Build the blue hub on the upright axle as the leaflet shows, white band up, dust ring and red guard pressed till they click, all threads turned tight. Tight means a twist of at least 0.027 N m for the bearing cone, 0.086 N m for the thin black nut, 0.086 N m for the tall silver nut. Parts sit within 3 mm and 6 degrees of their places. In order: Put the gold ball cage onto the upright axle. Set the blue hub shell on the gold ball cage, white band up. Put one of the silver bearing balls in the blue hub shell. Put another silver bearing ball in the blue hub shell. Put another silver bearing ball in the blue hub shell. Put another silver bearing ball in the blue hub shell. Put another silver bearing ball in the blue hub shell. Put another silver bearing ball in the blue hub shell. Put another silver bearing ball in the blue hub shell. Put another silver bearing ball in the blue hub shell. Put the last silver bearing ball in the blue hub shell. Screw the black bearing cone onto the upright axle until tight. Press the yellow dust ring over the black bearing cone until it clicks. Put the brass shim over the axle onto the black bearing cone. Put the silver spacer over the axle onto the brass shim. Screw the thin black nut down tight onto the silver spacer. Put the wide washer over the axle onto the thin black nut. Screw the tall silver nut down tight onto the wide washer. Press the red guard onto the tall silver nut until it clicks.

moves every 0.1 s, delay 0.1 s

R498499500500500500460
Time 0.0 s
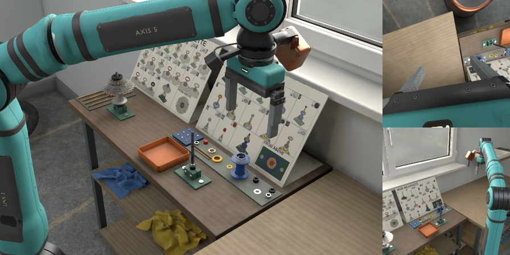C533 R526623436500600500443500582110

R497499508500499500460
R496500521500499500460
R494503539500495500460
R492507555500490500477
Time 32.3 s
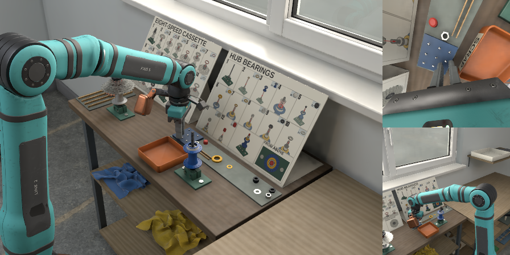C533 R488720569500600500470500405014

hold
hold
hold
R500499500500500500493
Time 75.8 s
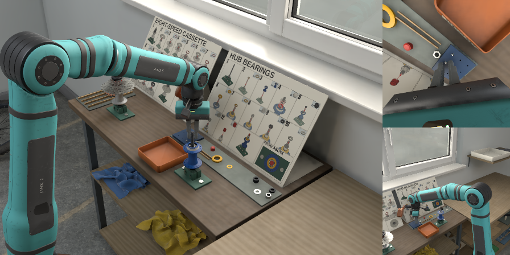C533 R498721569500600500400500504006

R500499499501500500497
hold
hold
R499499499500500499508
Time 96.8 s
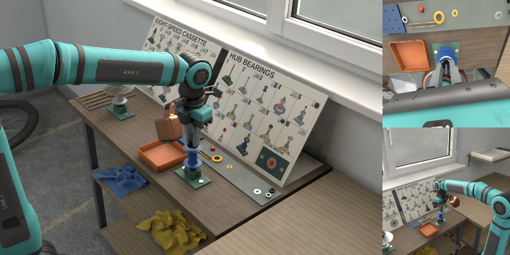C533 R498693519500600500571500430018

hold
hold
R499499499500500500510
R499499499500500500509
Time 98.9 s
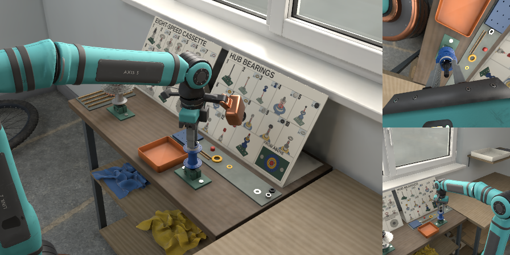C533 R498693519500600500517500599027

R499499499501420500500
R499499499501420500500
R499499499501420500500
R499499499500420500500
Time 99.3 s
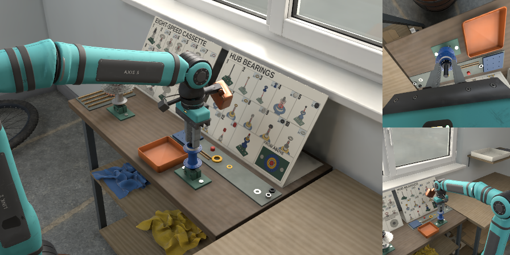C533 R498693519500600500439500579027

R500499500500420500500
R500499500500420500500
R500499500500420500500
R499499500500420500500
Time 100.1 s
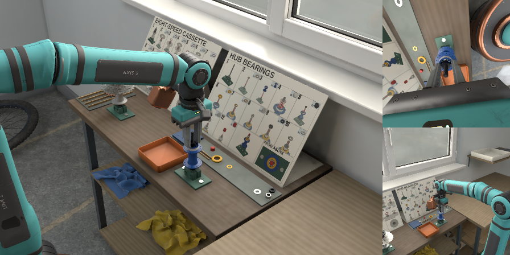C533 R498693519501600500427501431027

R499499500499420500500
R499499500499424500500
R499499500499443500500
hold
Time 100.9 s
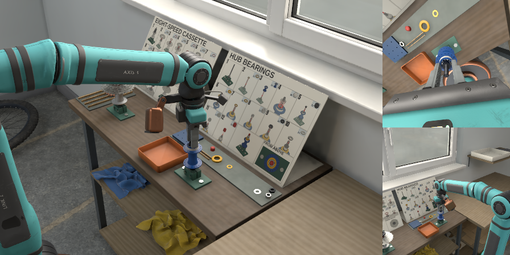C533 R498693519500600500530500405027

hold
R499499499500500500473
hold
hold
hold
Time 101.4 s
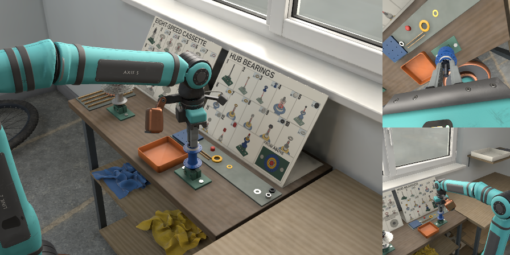C533 R498693519500600500531500405018

R499499500500504500500
R499499500500523500500
R499499500500546500500
R499499500500565500500
R499499499501575500500
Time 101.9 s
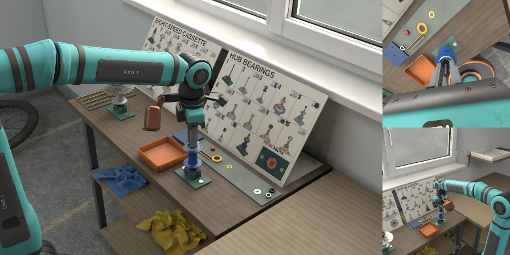C533 R498693519500600500514500401018

R499499499501578500500
R499499499501579500500
R499499499500579500500
R499499499500580500500
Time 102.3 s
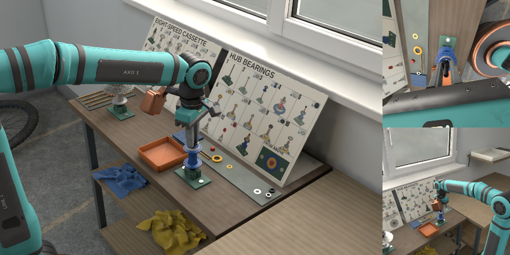C533 R498693519500600500440500420018

R499499499500580500500
R499499499500580500500
R499499499500580500500
R499499499500580500500
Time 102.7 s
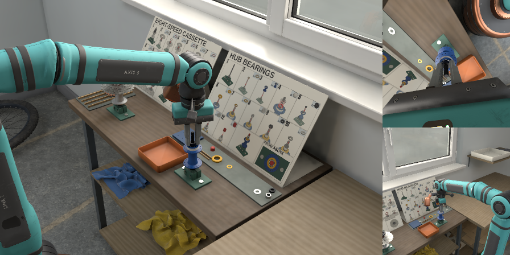C533 R498693519500600500400500490018

R499499499500580499500
R499499499500580499500
R499499499500580500500
R499499499500580500500
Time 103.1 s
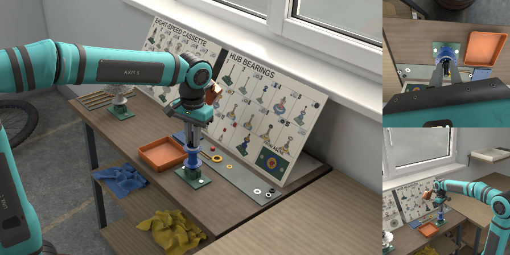C533 R498693519500600500426500567018

R499499499500580500500
R499499499500580500500
R499499499500580500500
R499499499500580500500
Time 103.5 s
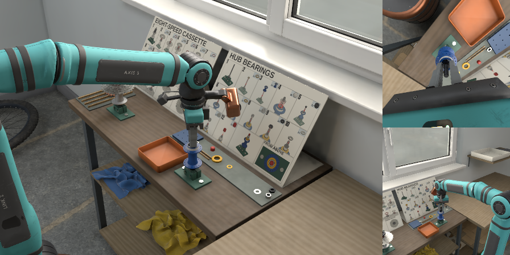C533 R498693519500600500500500600018

R499499499500580500500
R499499500500580500500
R499499500500580500500
R499499500500580500500
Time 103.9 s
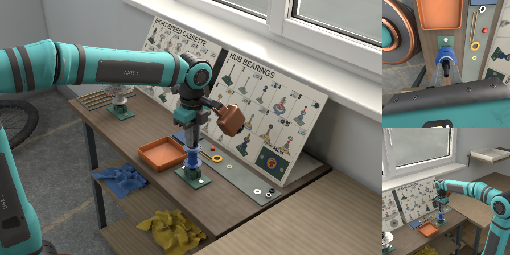C533 R498693519500600500574500567018

R499499500500580500500
R499499500500580500500
R499499500500580500500
R499499500500576500500
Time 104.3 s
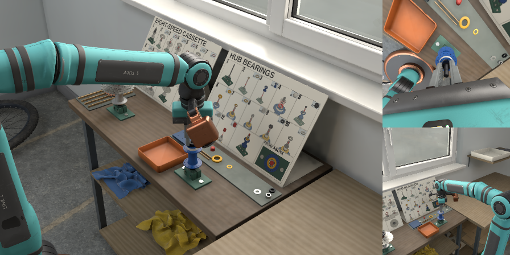C533 R498693519500600500600500491018

R499499500500557500500
R499499500500534500500
hold
R499499500500505500500
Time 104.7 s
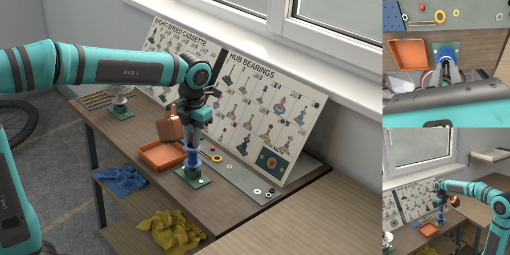C533 R498693519500600500572500431018

hold
hold
hold
R499499500500500500510
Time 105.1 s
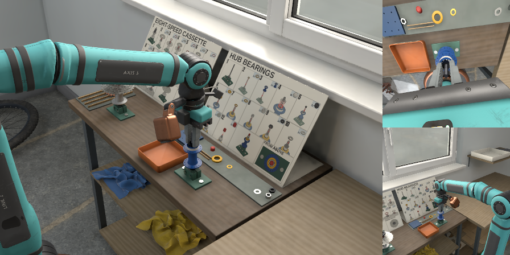C533 R498693519500600500569500428018

R499499500500500500509
hold
hold
R499499499500496500500
R499499499500477500500
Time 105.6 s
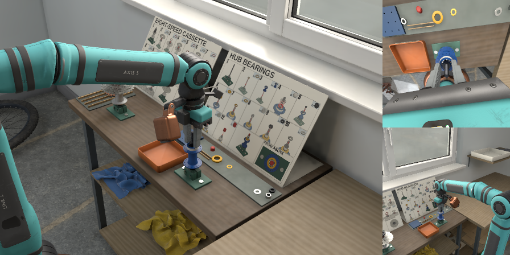C533 R498693519500600500569500428027

R499499499500454500500
R500499499500435500500
R500499500500425500500
R500499500500422500500
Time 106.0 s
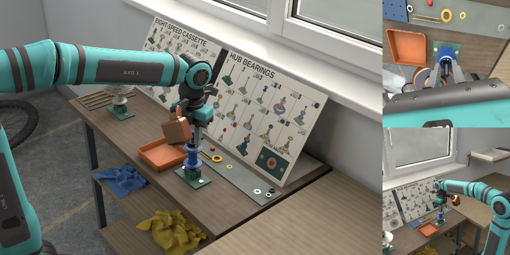C533 R498693519500600500590500455027

R499499500500421500500
R499498499500420499500
R499498499500420499500
R499498499500420499500
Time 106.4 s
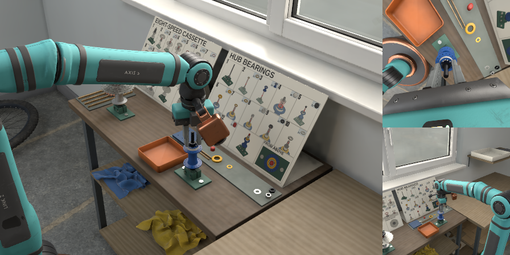C533 R498693519499600500594501535027

R499499500500420500500
R499499500500420500500
R499499500500420500500
R499499499501420500500
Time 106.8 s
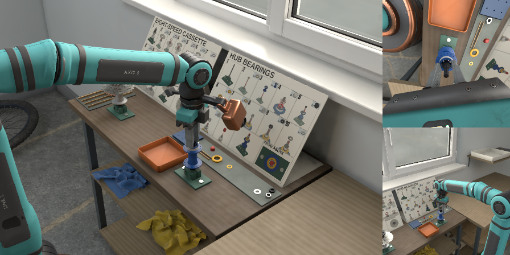C533 R498693519500600499537501593027

R499499499501420500500
R499499499501420500500
R499499500500420500500
R499499500500420500500
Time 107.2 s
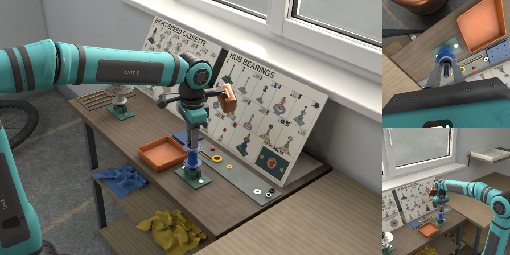C533 R498693519500600500457500590027

R499499500500420500500
R500499499500420500500
R500499499500420500500
R500499499500420500500
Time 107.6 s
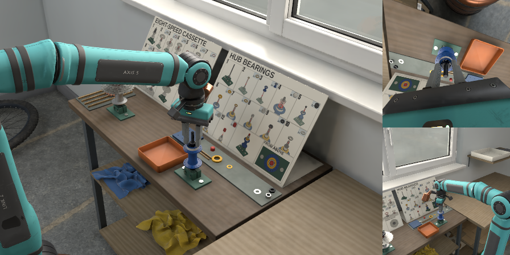C533 R498693519500600500404501528027

R499499500500420501500
R499499500500420501500
R499499500500420501500
R500499499500420500500
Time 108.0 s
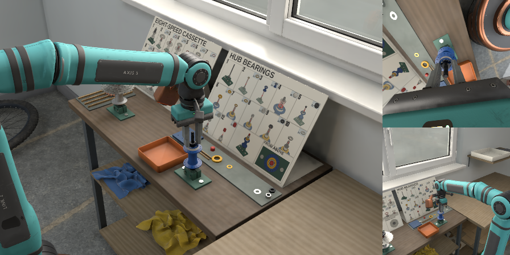C533 R498693519500600500414500448027

R499499499500420500500
R499499499500420500500
R499499500499424500500
R500499500499443500500
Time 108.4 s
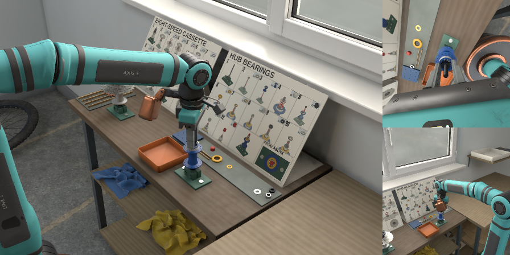C533 R498693519500600501481501402027

hold
R499499500500485500500
hold
hold
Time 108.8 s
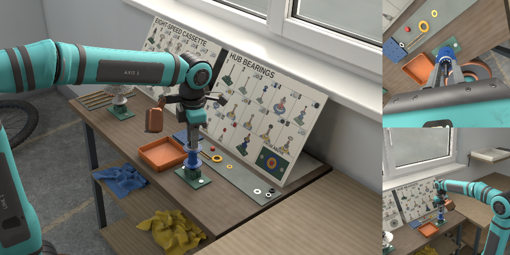C533 R498693519500600500530500404027

hold
hold
R500499499500500500474
hold
hold
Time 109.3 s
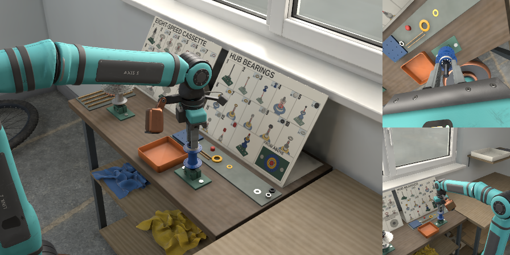C533 R498693519500600500531500405023

hold
R499499500500504499500
R499499500500523499500
R499499500500546500500
R499499500500565500500
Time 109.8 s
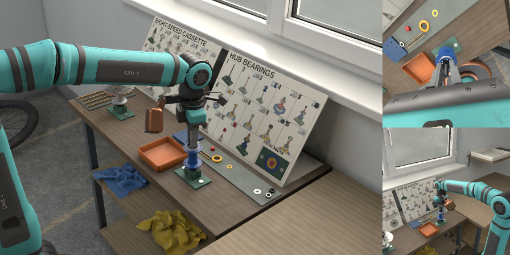C533 R498693519500600500527500404018

R499499499500575500500
R499499499500578500500
R499499499500579500500
R499499499500580500500
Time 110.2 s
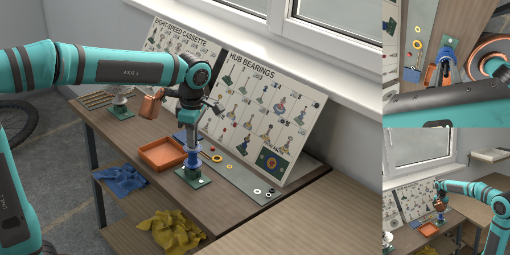C533 R498693519500600500458500409018

R499499499500580500500
R499499499501580500500
R499499499501580500500
R499499499501580500500
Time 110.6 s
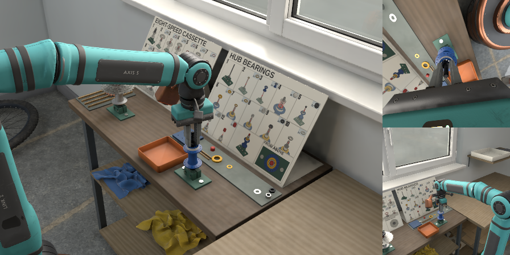C533 R498693519500600500405500470018

R499499499500580500500
R499499499500580500500
R499499499500580500500
R499499499500580500500
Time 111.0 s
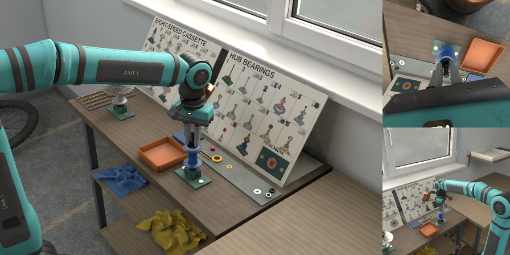C533 R498693519500600500414500550018

R499499499500580500500
R499499499500580500500
R499499499500580500500
R499499499500580500500
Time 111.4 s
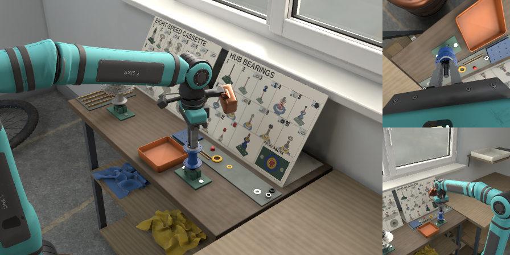C533 R498693519500600500479500598018

R499499499500580500500
R499499500500580500500
R499499500500580500500
R499499500500580500500
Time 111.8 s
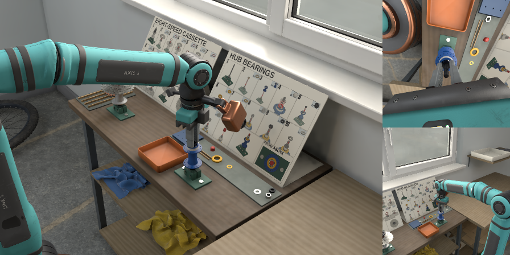C533 R498693519500600500558500581018

R499499500500580500500
R499499500500580500500
R499499500500580500500
R499499500500580500500
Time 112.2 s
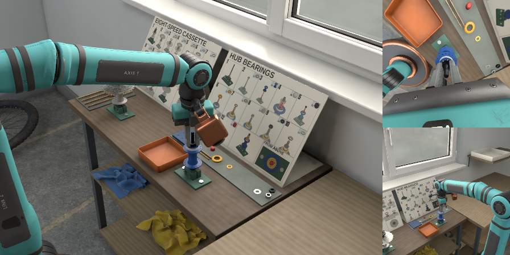C533 R498693519500600500599500511018

R499499500500576500500
R499499500500557500500
R499499500500534500500
hold
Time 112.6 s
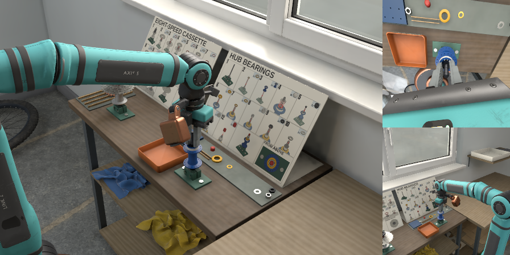C533 R498693519500600500578500438018

R499499500500505500500
hold
hold
hold
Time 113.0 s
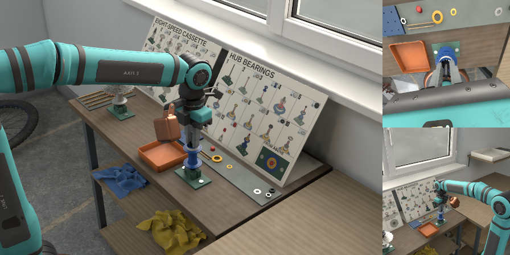C533 R498693519500600500569500428018

R499499500500500500510
R499499500500500500509
hold
hold
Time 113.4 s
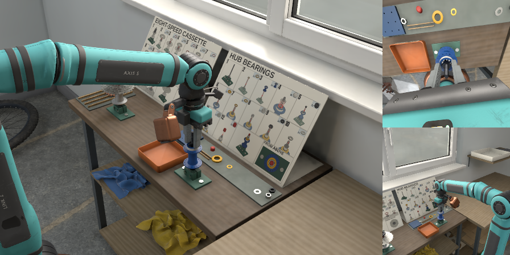C533 R498693519500600500569500428027

R499499499500496500500
R500499499500477500500
R500499499500454500500
R500499499500435500500
R499499500500425499500
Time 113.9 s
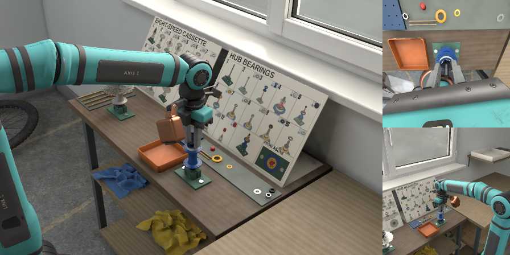C533 R498693519500600500580500440027

R499498500500422499500
R499498500500420499500
R499499499500420499500
R499499499500420500500
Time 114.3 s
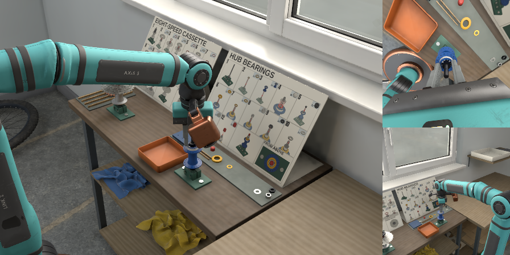C533 R498693519500600500599500515027

R499499499500420500500
R499499500500420500500
R499499500500420499500
R499499500501420499500
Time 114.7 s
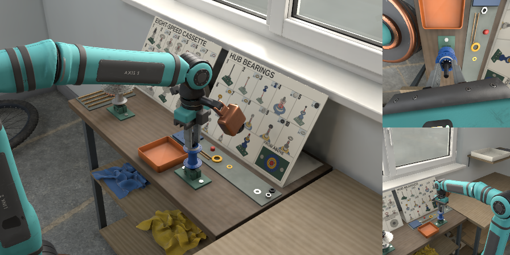C533 R498693519499600500556501583027

R499499499501420500500
R499499499500420500500
R499499499500420500500
R499499500500420500500
